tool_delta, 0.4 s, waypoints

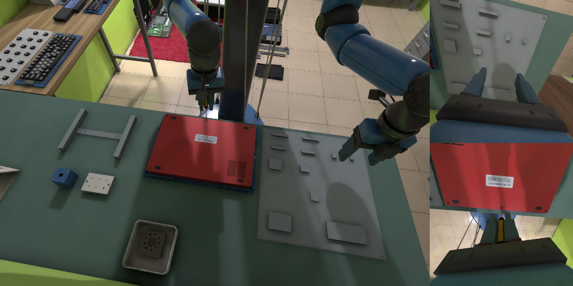R -18 529 452, 0 100 0, -99 0 -11, 18. L 368 497 262, 0 100 0, 99 -1 -16, 63. Base. Camera 633, 1 86 52, 100 -2 0

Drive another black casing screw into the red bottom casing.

R501500497500500500483 L500500500 B500500500
